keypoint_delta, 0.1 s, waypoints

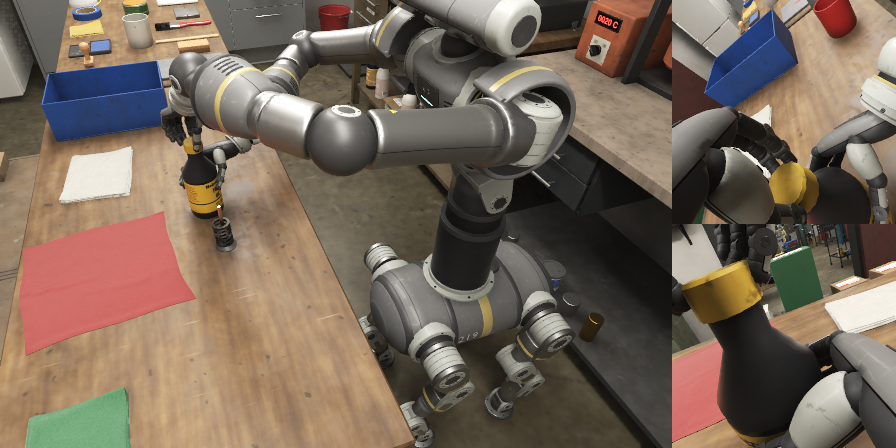R -283 620 840, -14 50 -86, -99 1 16, 64, tips 13 3 105, 17 79 106, 3 79 105, -11 78 102, -23 78 91. L -282 517 844, 0 100 0, 61 0 -79, 29, tips 7 -18 104, 19 -59 105, 3 -61 106, -10 -53 102, -23 -55 92. Camera 696, 1 66 75, 100 -1 0

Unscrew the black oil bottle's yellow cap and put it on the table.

R500500500484503504513502500t500540492i500482501m500488499r500493500l500500500 L499500499499500521501500479t513464484i498521493m501514495r500504499l500500500
